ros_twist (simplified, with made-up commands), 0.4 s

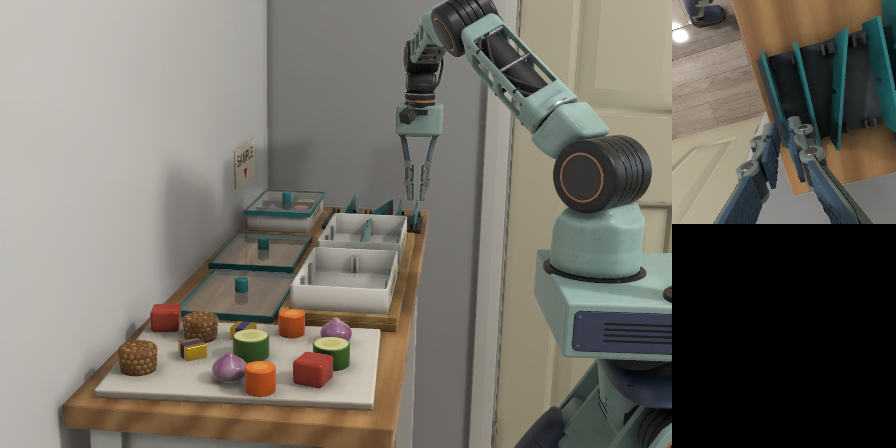R 285 -558 76, 0 1 -100, 100 -8 0, 13. Base. Camera 333 1313 459, 6 -97 -24, -100 -7 1

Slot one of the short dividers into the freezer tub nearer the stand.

twist: {linear: {x: -0.001, y: 0.000, z: -0.056}, angular: {x: 0.00, y: 0.00, z: 0.00}}
gripper: {position: 0.013}
cmd_vel: {linear: {x: 0.000, y: 0.000}, angular: {z: 0.000}}
